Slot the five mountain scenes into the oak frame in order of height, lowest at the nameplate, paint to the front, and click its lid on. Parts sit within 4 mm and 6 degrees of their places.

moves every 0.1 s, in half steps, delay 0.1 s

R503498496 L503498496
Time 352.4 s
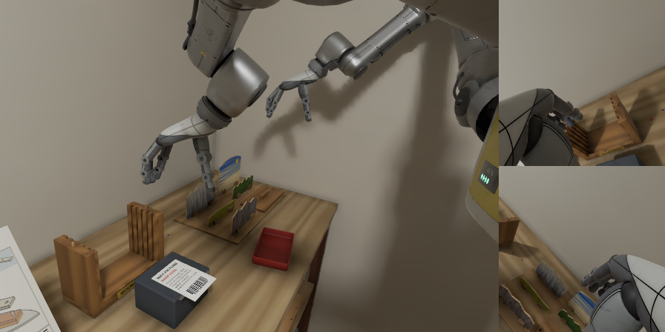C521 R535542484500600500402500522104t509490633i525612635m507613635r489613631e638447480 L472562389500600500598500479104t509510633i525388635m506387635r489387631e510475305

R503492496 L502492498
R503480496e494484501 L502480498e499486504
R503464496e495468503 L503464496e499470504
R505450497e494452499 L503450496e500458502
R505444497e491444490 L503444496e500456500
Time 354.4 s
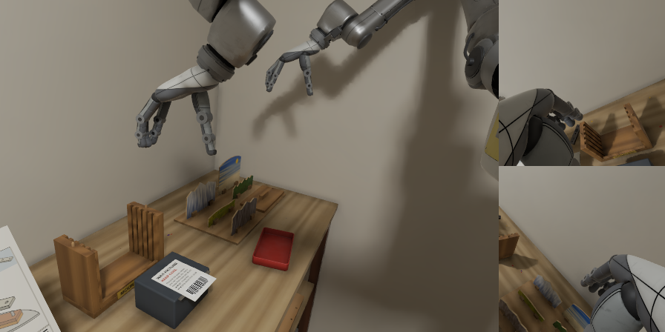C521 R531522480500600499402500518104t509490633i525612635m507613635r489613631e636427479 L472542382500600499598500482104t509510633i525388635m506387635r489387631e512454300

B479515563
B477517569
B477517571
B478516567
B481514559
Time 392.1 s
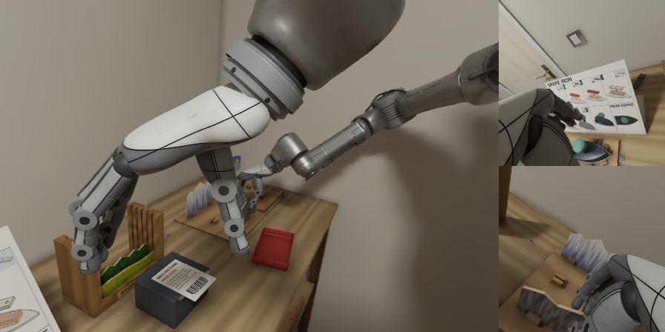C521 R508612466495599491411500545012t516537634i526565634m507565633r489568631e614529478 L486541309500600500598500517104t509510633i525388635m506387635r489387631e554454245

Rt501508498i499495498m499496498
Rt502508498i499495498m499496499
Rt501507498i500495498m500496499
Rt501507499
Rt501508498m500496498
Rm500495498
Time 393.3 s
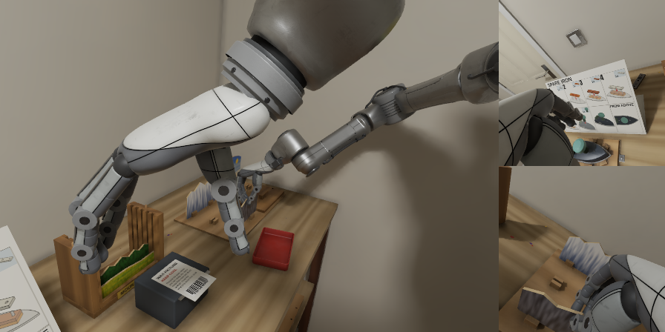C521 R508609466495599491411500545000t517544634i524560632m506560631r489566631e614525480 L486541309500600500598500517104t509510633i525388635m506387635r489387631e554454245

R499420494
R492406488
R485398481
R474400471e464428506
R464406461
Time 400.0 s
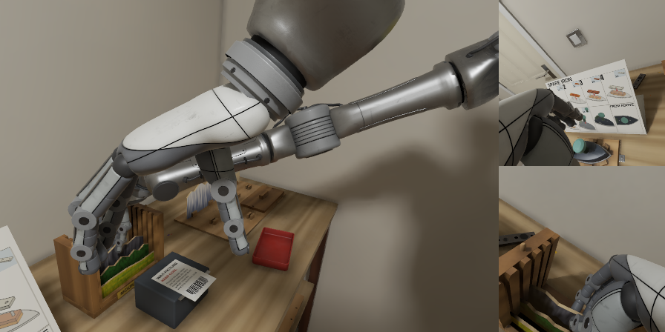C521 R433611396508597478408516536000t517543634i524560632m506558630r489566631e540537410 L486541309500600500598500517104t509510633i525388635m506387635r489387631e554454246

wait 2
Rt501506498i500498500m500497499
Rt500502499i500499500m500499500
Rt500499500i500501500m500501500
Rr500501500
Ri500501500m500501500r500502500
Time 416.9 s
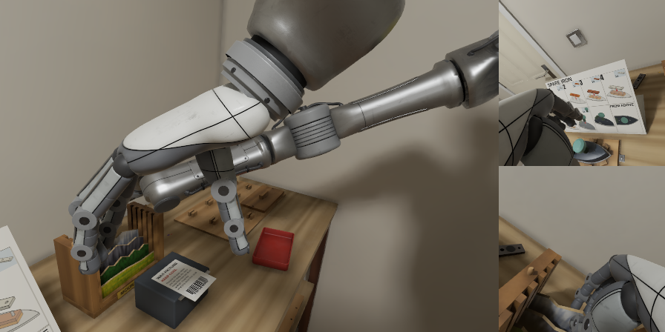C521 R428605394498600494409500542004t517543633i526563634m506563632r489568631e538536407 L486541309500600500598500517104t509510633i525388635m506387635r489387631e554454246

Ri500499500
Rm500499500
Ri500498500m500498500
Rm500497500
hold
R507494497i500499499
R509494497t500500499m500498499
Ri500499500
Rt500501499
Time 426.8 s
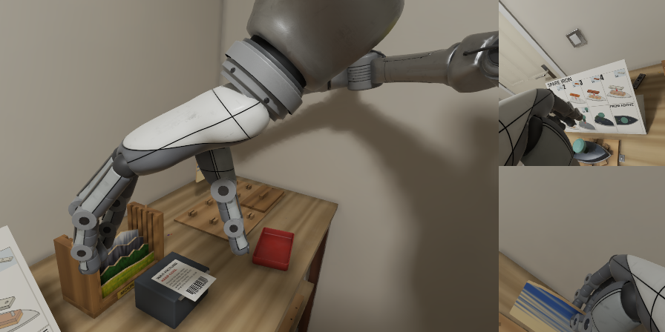C521 R474572497500600501411500545000t518545633i526560633m507560631r489566631e585504477 L486541309500600500598500517104t509510633i525388635m506387635r489387631e554454245

R456468401e454514474
R456470401e448512471
R456468403498498500500
R456468403
R456468403
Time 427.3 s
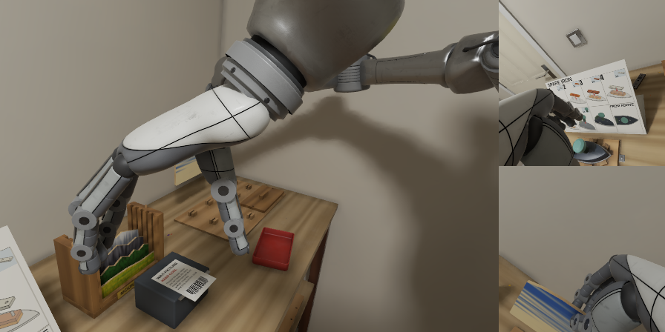C521 R462565472502600501410501544000t518545633i526560633m507560631r489566631e574506471 L486541309500600500598500517104t509510633i525388635m506387635r489387631e554454245

R456468401
R456468401
R458468404500498500500
R458468404
R458468404
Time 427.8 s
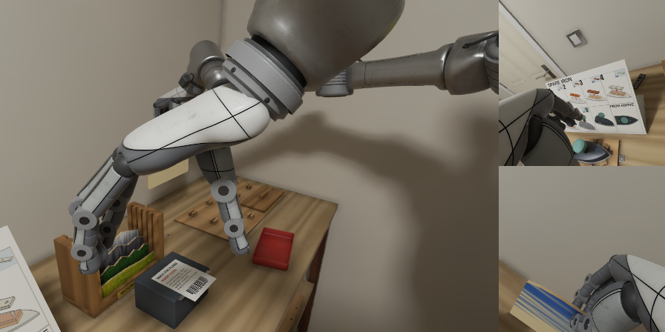C521 R449557447502600500410502543000t518545633i526560633m507560631r489566631e559510459 L486541309500600500598500517104t509510633i525388635m506387635r489387631e554454245

R456468401e433496430
R456468403
R456468403
R458468402500498500500
R458470402
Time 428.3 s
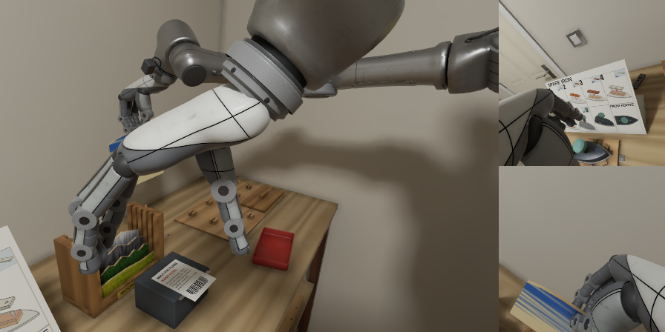C521 R437550423502600500410502543000t518545633i526560633m507560631r489566631e544509443 L486541309500600500598500517104t509510633i525388635m506387635r489387631e554454245

R458486404
R462508410
R475534435
R488552465
R498548489
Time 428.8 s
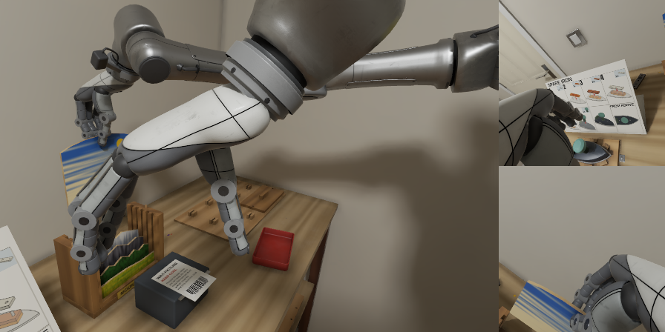C521 R426549400503600500409503542000t518545633i526560633m507560631r489566631e532509421 L486541309500600500598500517104t509510633i525388635m506387635r489387631e554454246

R503530496
R504512499
hold
hold
hold
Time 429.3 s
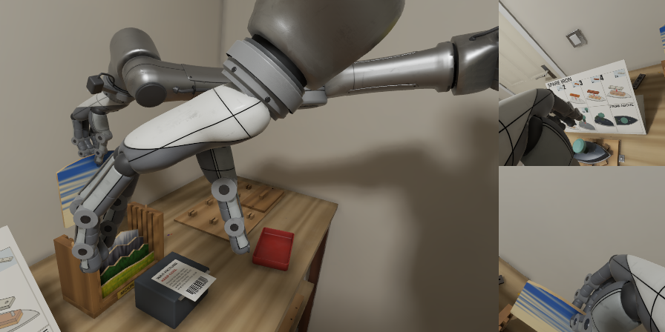C521 R425557398502600500409502542000t518545633i526560633m507560631r489566631e532512419 L486541309500600500598500517104t509510633i525388635m506387635r489387631e554454246

hold
hold
R506498501
R506498503
hold
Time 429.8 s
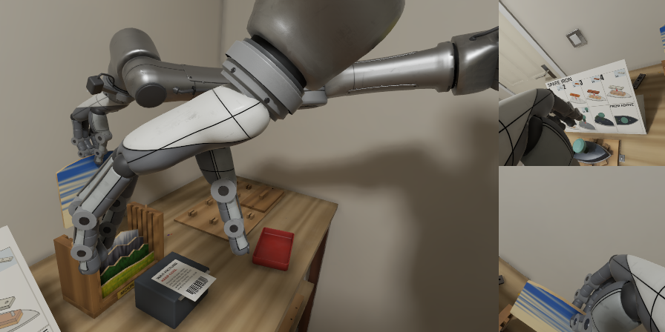C521 R425558398502600500409502542000t518545633i526560633m507560631r489566631e532513419 L486541309500600500598500517104t509510633i525388635m506387635r489387631e554454245

hold
hold
R505498497
R505500497
R504502499
R504504499500502500500
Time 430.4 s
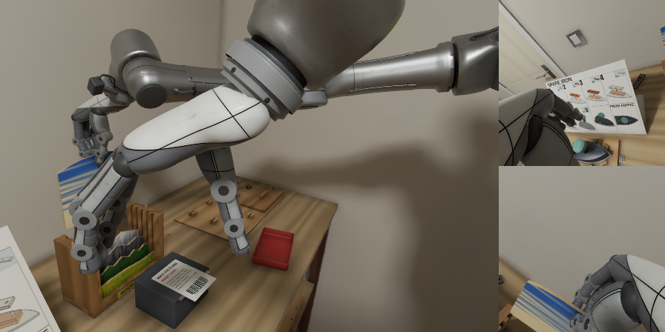C521 R425558399502600500409502542000t518545633i526560633m507560631r489566631e533513419 L486541309500600500598500517104t509510633i525388635m506387635r489387631e554454245

R507506497
R507506497500502500500
R506506499e494500487
R505508497500502500500e494496485
R505508497
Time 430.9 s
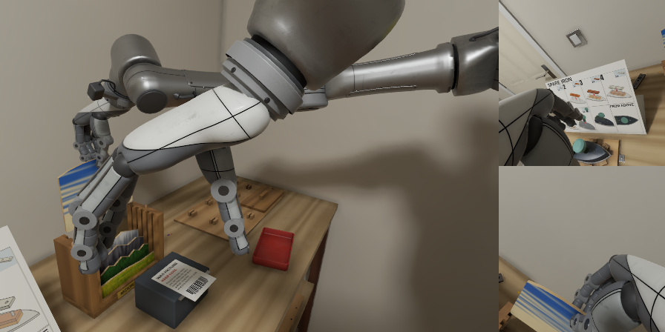C521 R426560399502600500410502543000t518545633i526560633m507560631r489566631e533514419 L486541309500600500598500517104t509510633i525388635m506387635r489387631e554454245

R505506497
R504506499
R504508499
R504508499
R504508499
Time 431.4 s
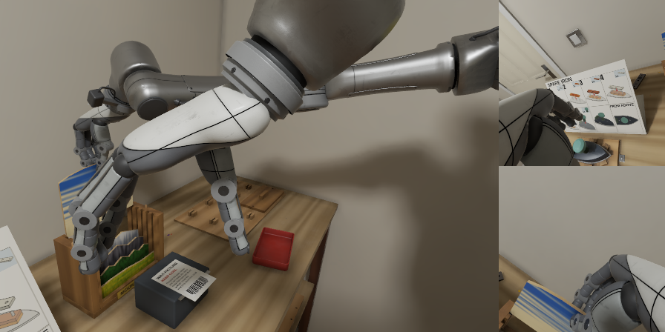C521 R426563399502600500410502544000t518545633i526560633m507560631r489566631e533514419 L486541309500600500598500517104t509510633i525388635m506387635r489387631e554454246

R504506499
R505506497
R505504497
R504502499
R504500499
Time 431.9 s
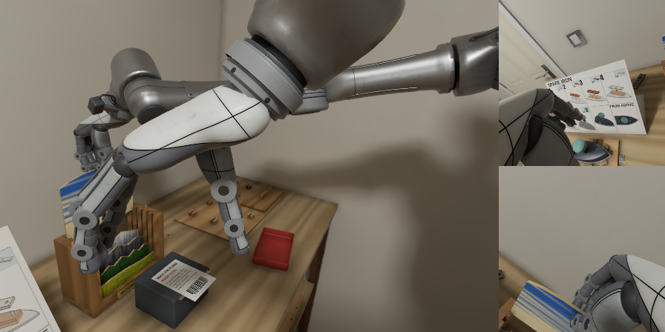C521 R426566399502600500410502544000t518545633i526560633m507560631r489566631e533516418 L486541309500600500598500517104t509510633i525388635m506387635r489387631e554454246

hold
hold
hold
R506506499
R506518499
R504536499
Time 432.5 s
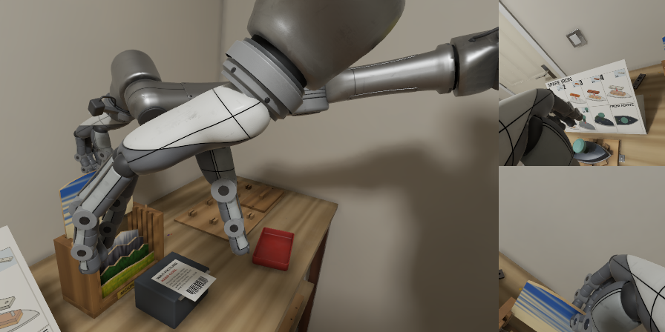C521 R426567399502600500410502544000t518545633i526560633m507560631r489566631e533516418 L486541309500600500598500517104t509510633i525388635m506387635r489387631e554454246

R504548499
R504558499
R504560499502502502500
R506562499
R506562499
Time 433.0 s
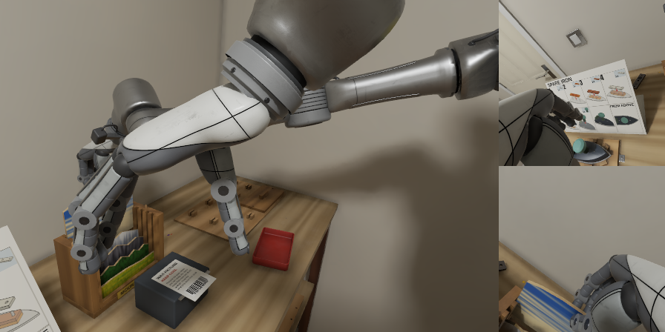C521 R426582399502600500410502544000t518545633i526560633m507560631r489566631e534524413 L486541309500600500598500517104t509510633i525388635m506387635r489387631e554454246

R504558499
R506554499
R507542497
R506528499
R506514499
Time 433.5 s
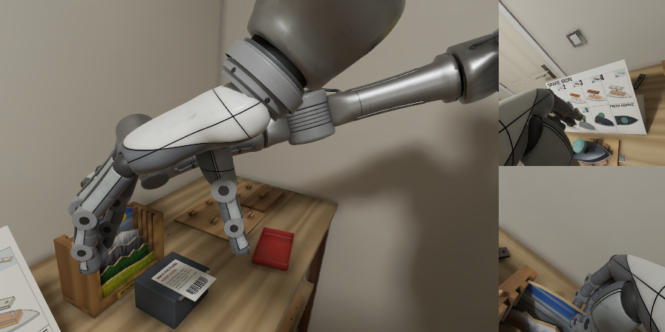C521 R426596399502600500410502544000t518545633i526560633m507560631r489566631e535529407 L486541309500600500598500517104t509510633i525388635m506387635r489387631e554454246

R506508499
hold
hold
hold
Rt502509497i499496499m500497499
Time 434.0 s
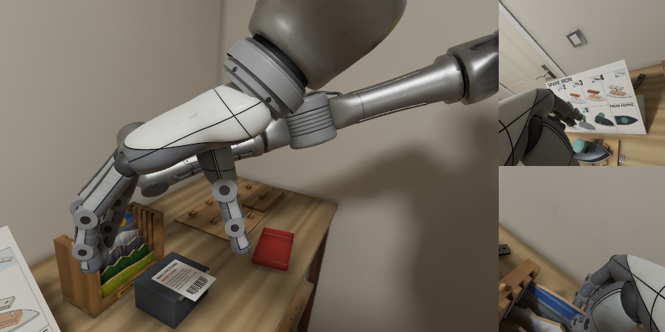C521 R426598399502600500410502544000t518544633i526560633m506560631r489566631e535529405 L486541309500600500598500517104t509510633i525388635m506387635r489387631e554454246

Rt501503499i500499500m500499500
Rt500499500i500501500m500501500
Rr500501500
Ri500501500m500501500r500502500
Rt500500499i500501500m500501500
Rr500501500
Rr500499500
Ri500499500m500499500
hold
Rt500500501i500498500m500498500
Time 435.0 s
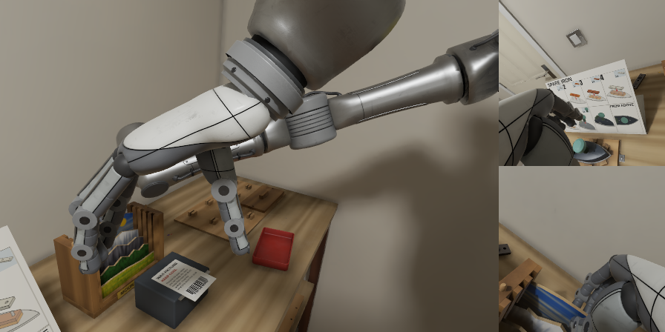C521 R425599399502600500410502544003t517542632i526562633m507561631r489567631e535530405 L486541309500600500598500517104t509510633i525388635m506387635r489387631e554454246

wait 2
R509494497
R509494495
Rt500502499
Rt500501499i500499499m500499499
hold
Ri500498499m500498499
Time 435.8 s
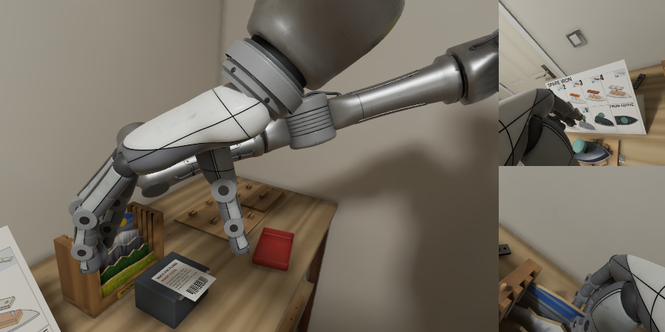C521 R426598399502600500410502545003t517542633i526561633m507560631r489567631e535530405 L486541309500600500598500517104t509510633i525388635m506387635r489387631e554454246

R507490497t500498500i499500500m500500499r500502500
R506480499t498491500i500507501m500507501r500506500
R508462499t498485501i501514502m500515503r500509500e494482513
R508440499t497485501i499516502m500516504r500509500
R516424511i499510502
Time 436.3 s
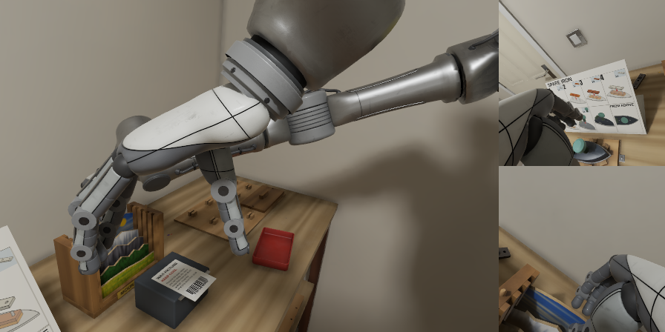C521 R426594399502600500410501545024t515531633i527571634m507571633r489574631e535528408 L486541309500600500598500517104t509510633i525388635m506387635r489387631e554454246

R531418530
R550436551
R565470570500500498500
R574504579
R575518584e556504589
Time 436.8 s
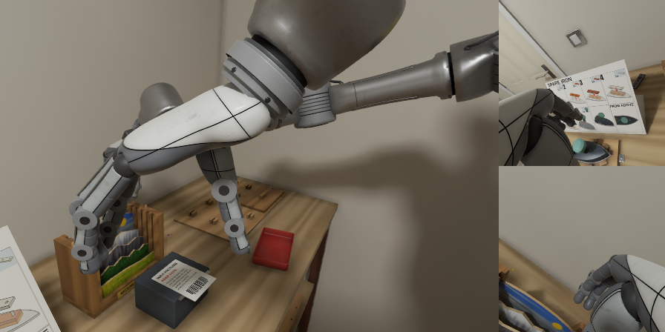C521 R436580410501600501411501545037t514524634i525577636m507578635r489578631e541525430 L486541309500600500598500517104t509510633i525388635m506387635r489387631e554454246

R575524582500500498500
R577524582502500498500
R577524582
R575524582
R575524582500500498500
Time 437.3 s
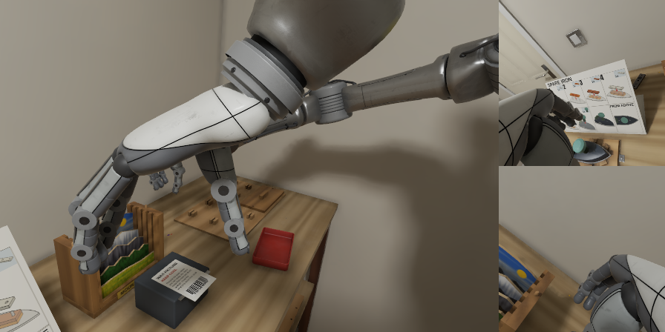C521 R455586432501600502410500545037t514524634i525577636m507578635r489578631e559525453 L486541309500600500598500517104t509510633i525388635m506387635r489387631e554454245

R575524582e561480557
R575524582502500498500
R573524581
R574524579
R574524579
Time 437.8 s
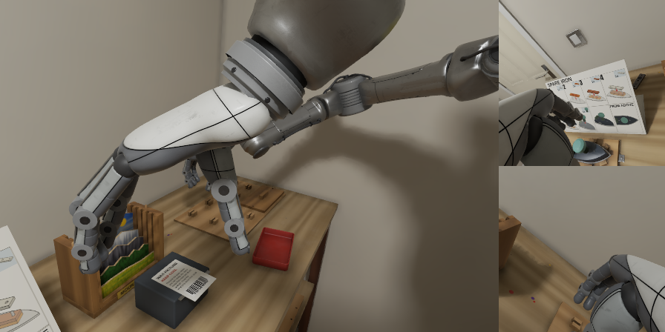C521 R474593453502600503410500544037t514524634i525577636m507578635r489578631e577520469 L486541309500600500598500517104t509510633i525388635m506387635r489387631e554454245

R575522582
R576522580502500498500
R576522580
R574524579
R573524581e543472520
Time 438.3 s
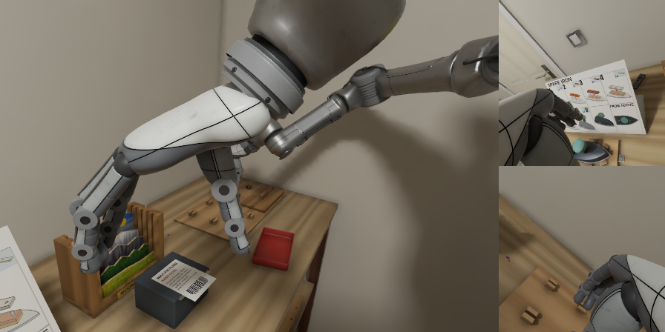C521 R493600475503600504410500544037t514524634i525577636m507578635r489578631e593513478 L486541309500600500598500517104t509510633i525388635m506387635r489387631e554454245

R574524579502502500500
R574522579
R576524580
R574522579
R574524579502500498500
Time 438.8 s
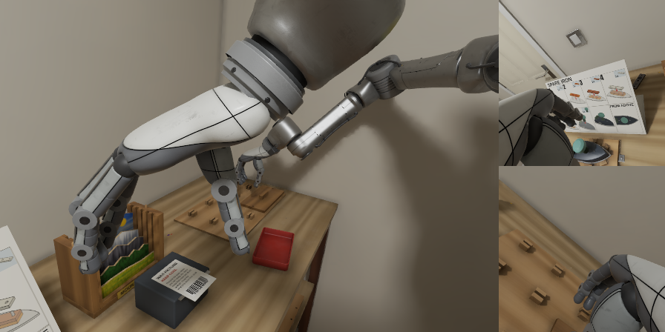C521 R511607496503600505411500545037t514524634i525577636m507578635r489578631e606507483 L486541309500600500598500517104t509510633i525388635m506387635r489387631e554454245

R568520575
R560518563
R547512547
R531508530
R518502515
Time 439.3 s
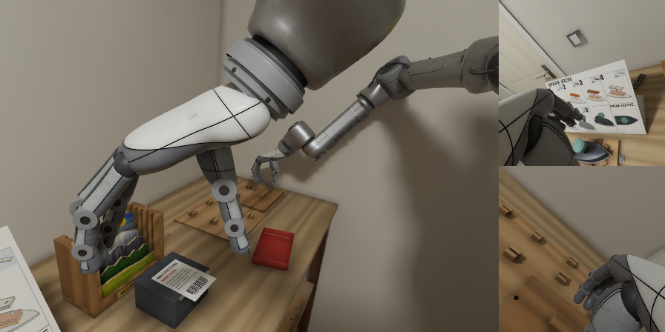C521 R526612513503600506411500545037t514524634i525577636m507578635r489578631e615506484 L486541309500600500598500517104t509510633i525388635m506387635r489387631e554455245

R509500506
hold
hold
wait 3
R498498498
hold
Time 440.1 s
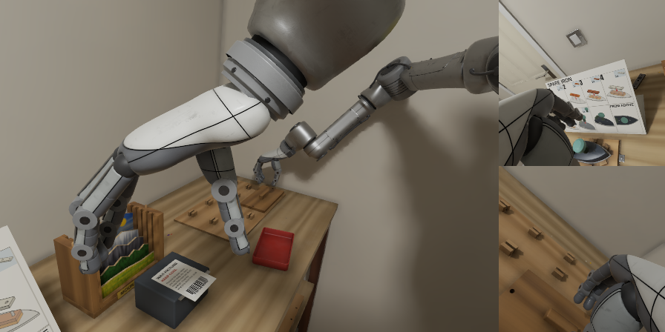C521 R527612514503600506411500545037t514524634i525577636m507578635r489578631e616507484 L486541309500600500598500517104t509510633i525388635m506387635r489387631e554455245

hold
hold
hold
R505504497
R505512497
R504526499502500500500
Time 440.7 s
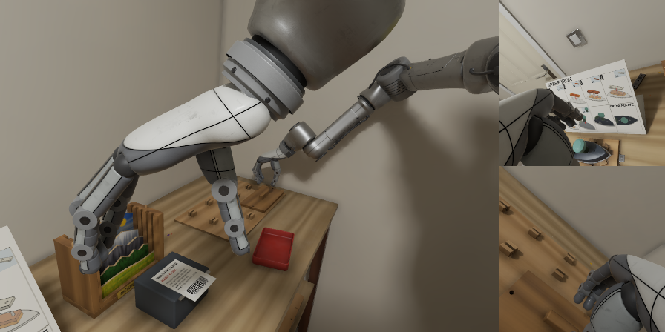C521 R527613514503600506411500545037t514524634i525577636m507578635r489578631e616508484 L486541309500600500598500517104t509510633i525388635m506387635r489387631e554454245

R504538499
R505542497
R502536498
R502524498
R502516498
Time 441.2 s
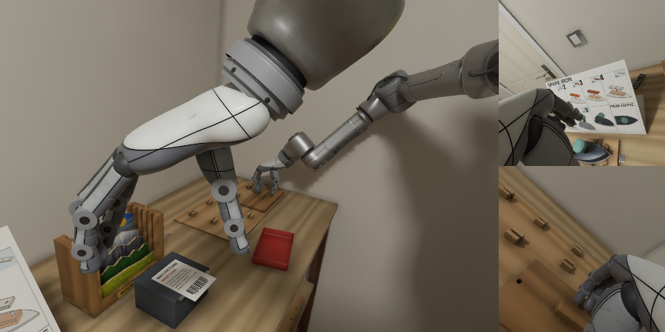C521 R527622514504600507411500545037t514524634i525577636m507578635r489578631e616517482 L486541309500600500598500517104t509510633i525388635m506387635r489387631e554454245

hold
hold
hold
hold
R503498496t501506501i501496500m500496501
Ri502496500
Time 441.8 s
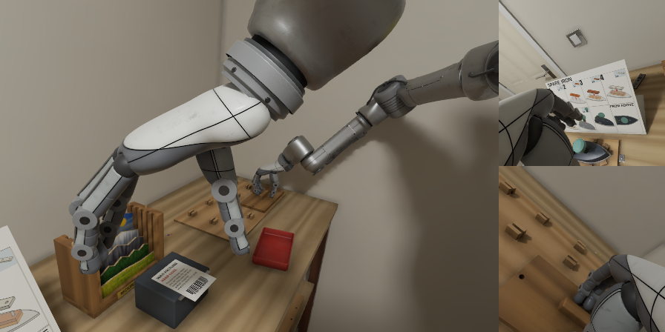C521 R527625514503600507411500545036t514525634i526577636m507577635r489578631e616520481 L486541309500600500598500517104t509510633i525388635m506387635r489387631e554454245

Rt501507501
Rt501509500i501496500m500496500
Rt502510499m500495500
Rt502511499i499497501m500495500
Rt502511498i499497500m500495499
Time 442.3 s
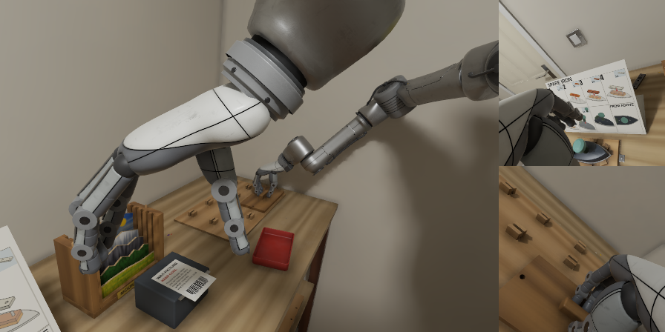C521 R527625514503600507411500545017t516538634i527571636m507571636r489578631e616520481 L486541309500600500598500517104t509510633i525388635m506387635r489387631e554455245

Ri499496500m500494499
Rt502513497i499494499
Rt503514496i499494499
Rm500495498
hold
R502496498
R502488498
R502476498
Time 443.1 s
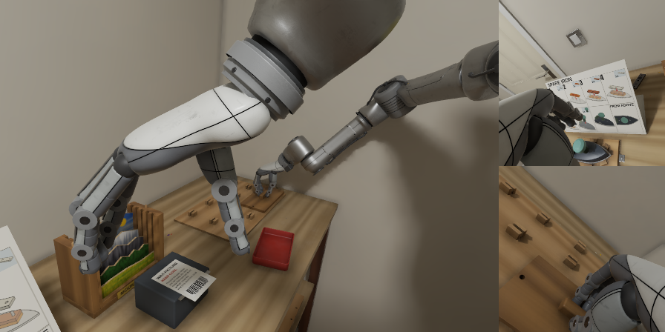C521 R527625514503600507411500545012t517542635i527570637m507570636r489578631e616520481 L486541309500600500598500517104t509510633i525388635m506387635r489387631e554455245

R502458498
R501444496e494444511
R498426489
R489414480
R473418459
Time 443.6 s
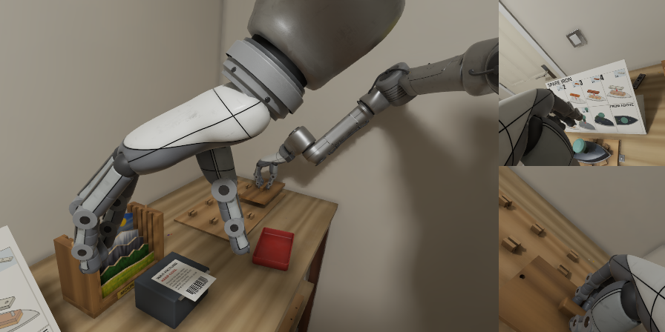C521 R526614514503600507411500545012t517542635i527570637m507570637r489578631e616509484 L486541309500600500598500517104t509510633i525388635m506387635r489387631e554454245

R456426438
R444444422
R437460414
R436470412500498502500
R436470412
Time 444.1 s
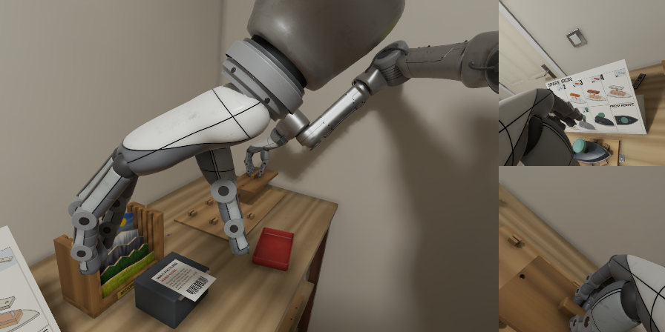C521 R512598496503600507411500545012t517542635i527570637m507570637r489578631e607498484 L486541309500600500598500517104t509510633i525388635m506387635r489387631e554454245

R438470410
R436468410
R434470410500498500500e444540480
R434472412e439538477
R434470412
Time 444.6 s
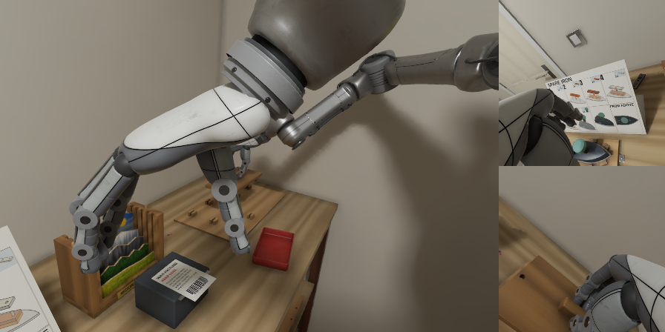C521 R495591473503600507410499544012t517542635i527570637m507570637r489578631e595506480 L486541309500600500598500517104t509510633i525388635m506387635r489387631e554454245

R436470410500498502500
R436468410
R436470410
R436470412
R436472412502498502500
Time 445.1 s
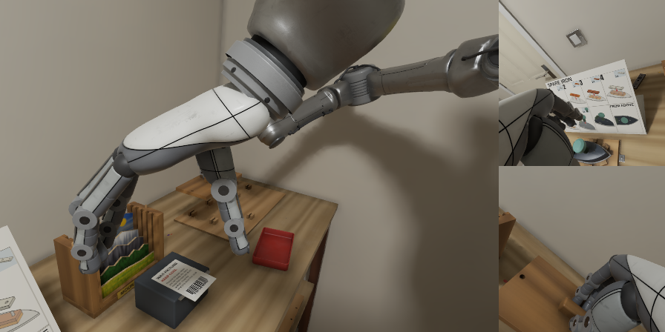C521 R479585453502600507410499543012t517542635i527570637m507570637r489578631e582515473 L486541309500600500598500517104t509510633i525388635m506387635r489387631e554454245

R436472412
R436470410
R436470410e420518432
R436470412e421514426
R436470412e424508422
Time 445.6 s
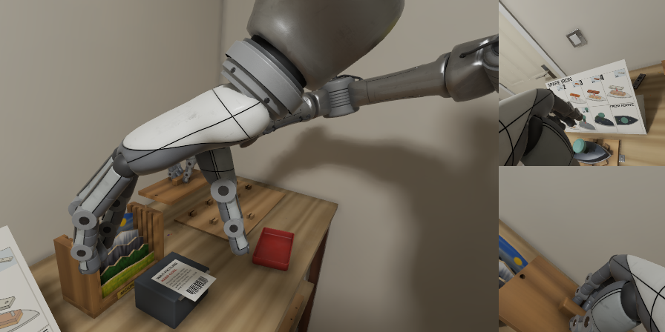C521 R460578428502600507410498543012t517542635i527570637m507570637r489578631e560522455 L486541309500600500598500517104t509510633i525388635m506387635r489387631e554454245

R436470410502498502500
R436470412
R436472412
R438488412
R443506417
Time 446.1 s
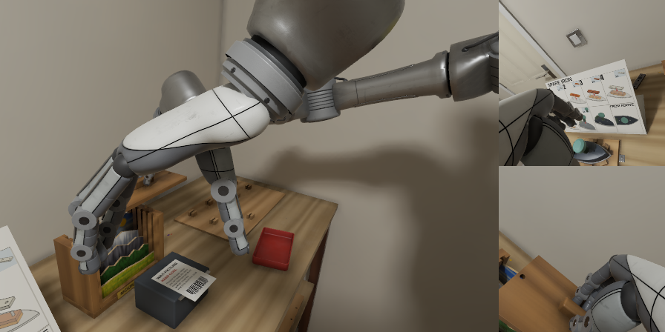C521 R444572408501600508409498542012t517542635i527570637m507570637r489578631e545523438 L486541309500600500598500517104t509510633i525388635m506387635r489387631e554454245

R459534440
R479552466
R494548489
R502532498499498504500
R506514501
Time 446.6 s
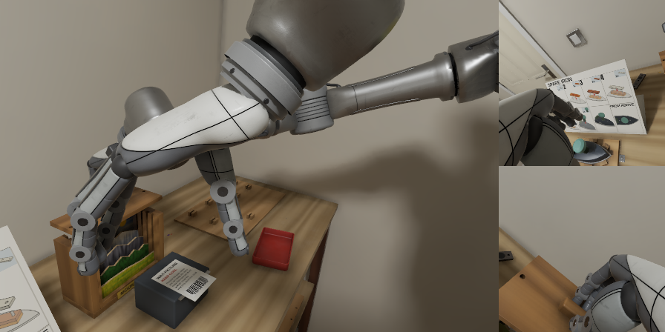C521 R434581394501600508409498542012t517542635i527570637m507570637r489578631e538527420 L486541309500600500598500517104t509510633i525388635m506387635r489387631e554454246

R506504499500500502500
R504498499
hold
hold
hold
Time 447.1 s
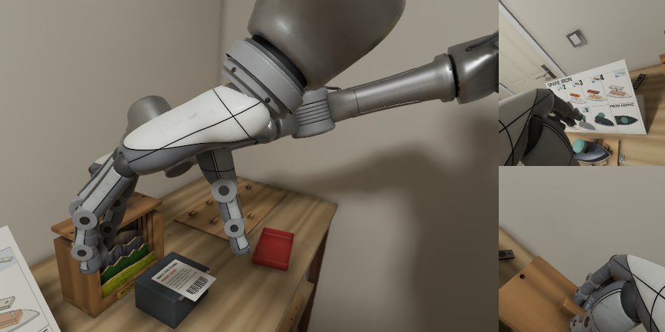C521 R434583394500600508409497541012t517542635i527570637m507570637r489578631e538528420 L486541309500600500598500517104t509510633i525388635m506387635r489387631e554454245

hold
R506496501e493494493
hold
hold
hold
